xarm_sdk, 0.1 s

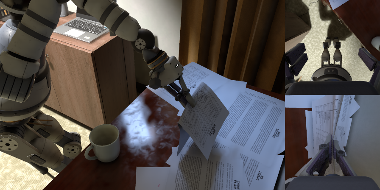R 533 -320 153, 51 -41 -76, 59 -47 65, 1. L 343 -11 284, 0 0 -100, 0 -100 0, 120. Camera 297 -875 668, 13 77 -63, 98 -20 -4
right.set_servo_cartesian([533.3, -320.5, 153.5, 139.1, -0.1, 51.4])
right.set_gripper_position(10)
left.set_servo_cartesian([343.0, -10.8, 283.6, 180.0, 0.0, 0.0])
left.set_gripper_position(850)

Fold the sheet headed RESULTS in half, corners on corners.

right.set_servo_cartesian([535.5, -320.2, 153.5, 137.5, -0.1, 51.7])
right.set_gripper_position(0)
left.set_servo_cartesian([343.3, -10.7, 283.0, 180.0, 0.0, 0.0])
